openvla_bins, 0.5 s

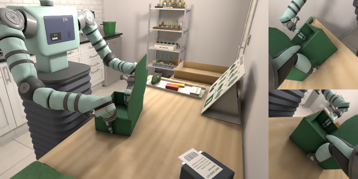R -98 180 836, -1 91 41, 29 -39 87, 6, tips 12 30 103, 16 48 104, 4 49 103. L -38 82 1055, -4 94 33, 21 -32 92, 8, tips 12 -28 103, 17 -47 103, 4 -49 102. Base. Camera 528, 2 -91 -41

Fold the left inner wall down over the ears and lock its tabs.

128 130 129 128 128 128 110 128 113 128 128 141 129 128 141 129 128 129 129 128 128 128 106 129 141 129 128 116 130 128 117 130 128 128 128
